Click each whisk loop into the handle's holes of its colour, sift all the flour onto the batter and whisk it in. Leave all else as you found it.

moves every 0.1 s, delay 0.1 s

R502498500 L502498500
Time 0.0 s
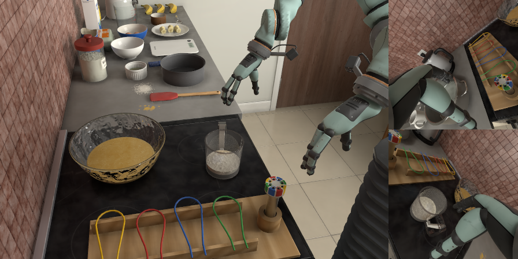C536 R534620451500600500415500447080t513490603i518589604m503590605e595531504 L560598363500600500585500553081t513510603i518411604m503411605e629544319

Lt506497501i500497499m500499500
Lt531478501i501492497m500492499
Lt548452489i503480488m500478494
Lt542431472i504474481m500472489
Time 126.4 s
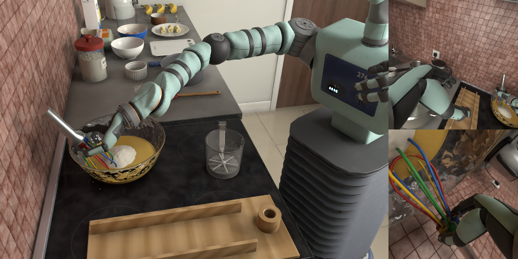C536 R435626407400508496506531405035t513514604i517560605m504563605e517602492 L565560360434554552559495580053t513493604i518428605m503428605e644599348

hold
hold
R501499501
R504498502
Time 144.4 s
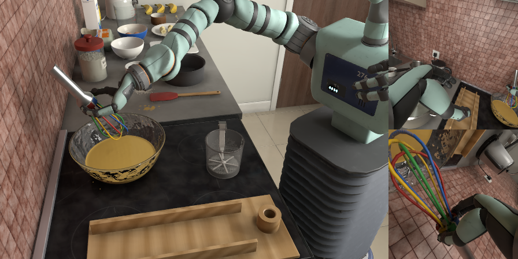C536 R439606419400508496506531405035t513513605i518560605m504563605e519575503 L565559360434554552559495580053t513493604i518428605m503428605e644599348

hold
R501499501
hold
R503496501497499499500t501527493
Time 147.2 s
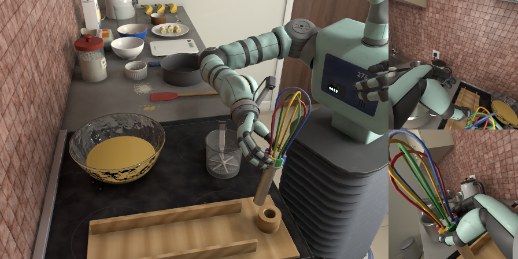C536 R542614379567536435434488426035t512514605i518560605m503563605e516616496 L565559360434554552559495580053t513493604i518428605m503428605e644599348

R502505501502499495500
R501500502501500499500
hold
hold
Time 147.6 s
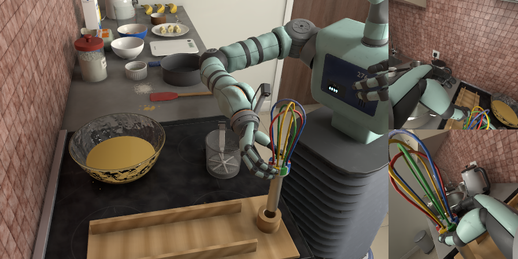C536 R543618378573531439436499423035t512514605i518560605m503563605e516616495 L565559360434554552559496580053t513493604i518428605m503428605e644599348

hold
hold
hold
hold
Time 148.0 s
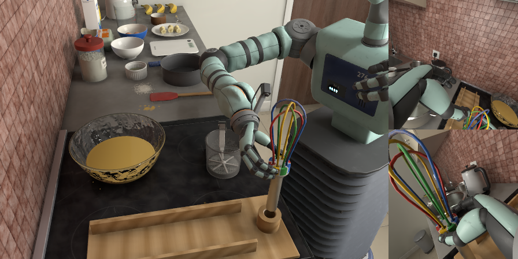C536 R543618378573531439436499423035t512514605i518560605m503563605e516616495 L565559360434554552559495580053t513493604i518428605m503428605e644599348

hold
R501504502501500500500
R501511502503500500500
R501516501
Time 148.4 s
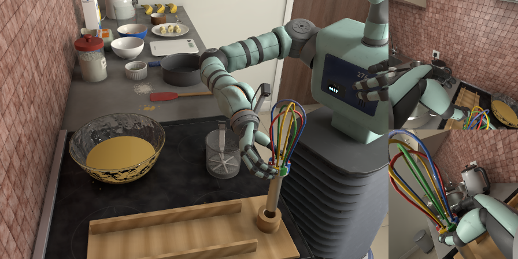C536 R543619378573532439436500423035t512514605i518560605m503563605e516616495 L565559360434554552559496580053t513493604i518428605m503428605e644599348

R501519501t503526494
R502520502
R502519502
R501514502t503527493i499485496
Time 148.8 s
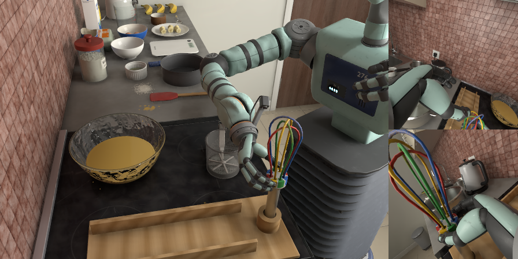C536 R543627378573533440436501423035t512513605i518560605m503563605e517621495 L565559360434554552559495580053t513493604i518428605m503428605e644599348

R501511502
R501505502
hold
hold
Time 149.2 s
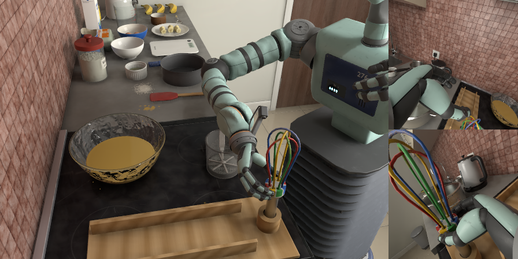C536 R544633378573533440436501423035t512513605i518560605m503563605e518625495 L565559360434554552559496580053t513493604i518428605m503428605e644599348

hold
hold
hold
hold
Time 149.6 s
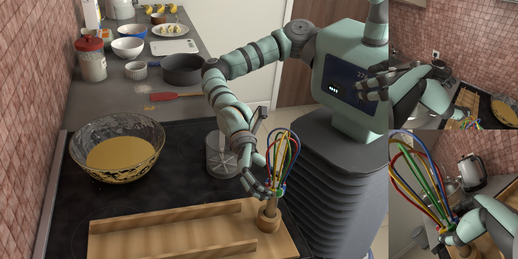C536 R543633378573533440436501423035t512513605i518560605m503563605e518625496 L565559360434554552559496580053t513493604i518428605m503428605e644599348

hold
Rt503525494i500486496m500492498
Rt501511498i500494499m500496499
Rt500499500i499500500m500501500
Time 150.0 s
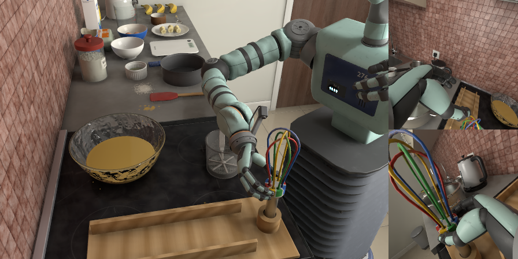C536 R543633378573533440436501423035t512513605i518560605m503563605e518625496 L565559360434554552559496580053t513493604i518428605m503428605e644599348

Ri499501500
Rt500499500i500502500m500502500
Rt500499500i500502500m500502500
Rt500497500i500504500m500504500
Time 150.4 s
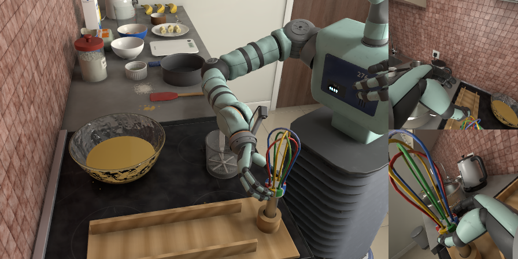C536 R543633378573533440436501423040t512511605i517562605m503564605e518625496 L565559360434554552559496580053t513493604i518428605m503428605e644599348

Rt500493500i500509500m500508500
Ri500510500m500508500
hold
Rt500499500
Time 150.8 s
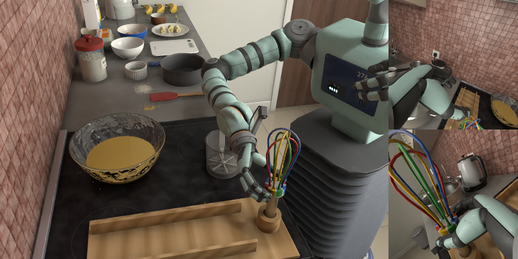C536 R543633378573533440436501423053t512506605i518570605m503572606e518625495 L565559360434554552559496580053t513493604i518428605m503428605e644599348

R495495507
R487492514
R479488521
R474483525
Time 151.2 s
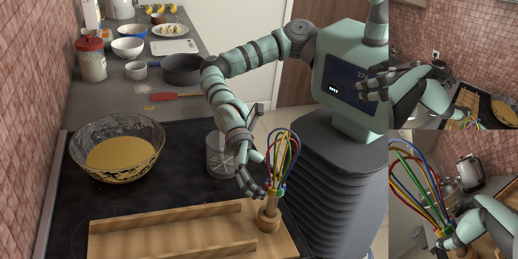C536 R541632380573533439436501424057t512505605i518574605m503574605e516623498 L565559360434554552559495580053t513493604i518428605m503428605e644599348

R470475529
R468467534
R470461536
R474459535
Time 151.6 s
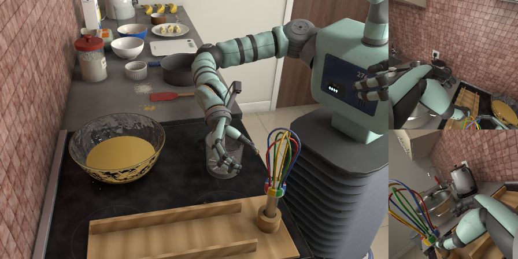C536 R527622392572533439435501424056t512505605i518574605m503574605e513617510 L565559360434554552559495580053t513493604i518428605m503428605e644599348

R483466528
R493475520
R499485511
R501494504
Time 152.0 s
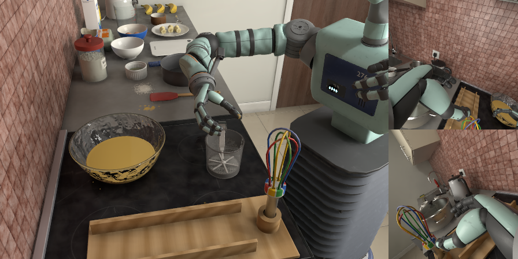C536 R519608404572533439436501424057t512505605i518574605m503574605e511612520 L565559361434554552559496580053t513493604i518428605m503428605e644599348

hold
R501499501
hold
hold
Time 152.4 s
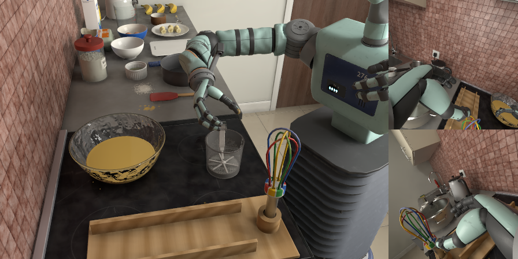C536 R519606405573533440436501423057t512505605i518574605m503574605e511611521 L565559360434554552559495580053t513493604i518428605m503428605e644599348

hold
hold
hold
hold
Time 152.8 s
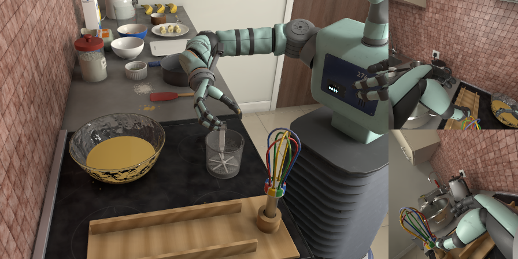C536 R519606405573533440436501423057t512505605i518574605m503574605e511611521 L565559361434554552559496580053t513493604i518428605m503428605e644599348

hold
hold
hold
hold
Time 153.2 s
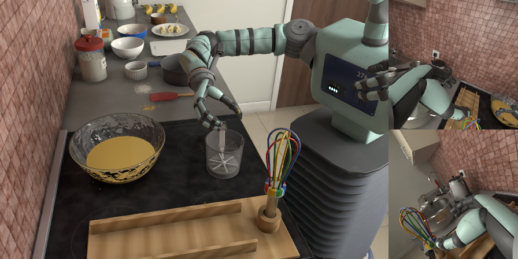C536 R519606405573533440436501423057t512505605i518574605m503574605e511611521 L565559361434554552559496580053t513493604i518428605m503428605e644599348

hold
hold
hold
hold
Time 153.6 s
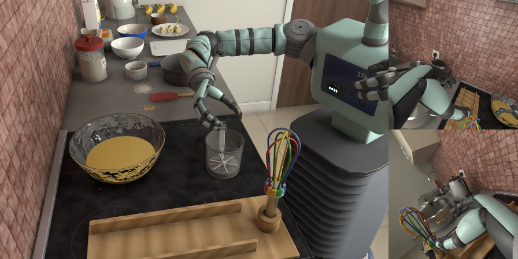C536 R519606405573533440436501423057t512505605i518574605m503574605e511611521 L565559361434554552559496580053t513493604i518428605m503428605e644599348

done
